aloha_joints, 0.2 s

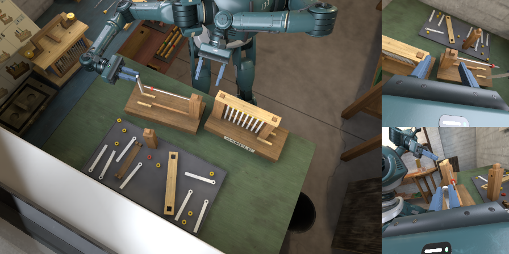R joints 119 137 -115 96 -21 94 -90, 210 -468 1033, 53 85 1, 85 -53 -2, 15. L joints 118 -11 -90 109 -115 78 -81, 327 -203 1101, 63 -40 -66, -52 -85 2, 68. Torso joints 383. Base. Camera 825 -390 1907, -37 10 -92, 22 98 1
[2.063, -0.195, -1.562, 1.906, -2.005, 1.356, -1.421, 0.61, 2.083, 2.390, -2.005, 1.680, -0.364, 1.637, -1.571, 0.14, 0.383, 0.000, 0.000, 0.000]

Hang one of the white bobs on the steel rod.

[2.063, -0.195, -1.562, 1.905, -2.004, 1.356, -1.422, 0.61, 2.098, 2.368, -2.031, 1.686, -0.367, 1.605, -1.575, 0.00, 0.383, 0.000, 0.000, 0.000]
